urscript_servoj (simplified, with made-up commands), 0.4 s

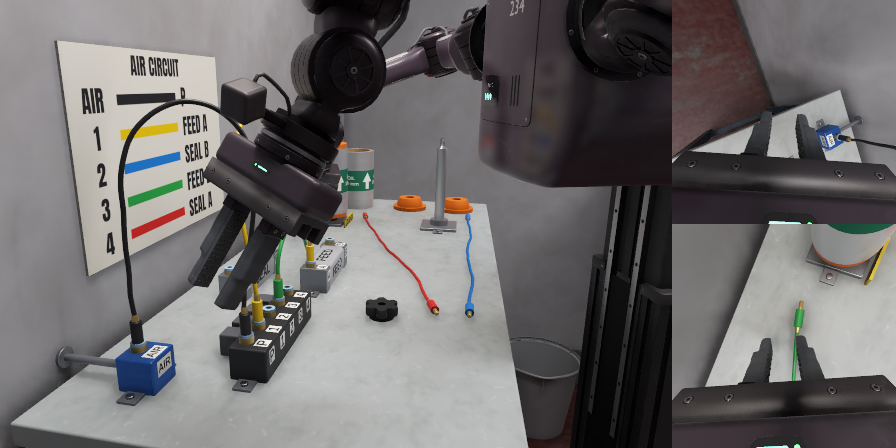R joints 60 94 -79 113 -68 -33 9, 381 -532 77, 20 -42 -88, -98 -17 -14, 27. L joints 128 52 -128 132 -69 -20 -145, 468 232 191, 51 13 -85, 69 -65 32, 27. Torso joints 742. Base. Camera 396 663 356, -7 -96 -26, -100 7 -1
right: servoj([1.0545, 1.6321, -1.3766, 1.9653, -1.1927, -0.5784, 0.1557])
right: rq_move(192)
left: servoj([2.2255, 0.9092, -2.2322, 2.3046, -1.2082, -0.3524, -2.5244])
left: rq_move(192)
set_torso([0.742])
set_base([0.000, 0.000, 0.0000])

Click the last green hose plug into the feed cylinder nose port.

right: servoj([1.0422, 1.4628, -1.4493, 1.8512, -1.3872, -0.8220, 0.3263])
left: servoj([2.2259, 0.9099, -2.2325, 2.3059, -1.2086, -0.3531, -2.5237])
set_base([0.000, 0.000, 0.0001])
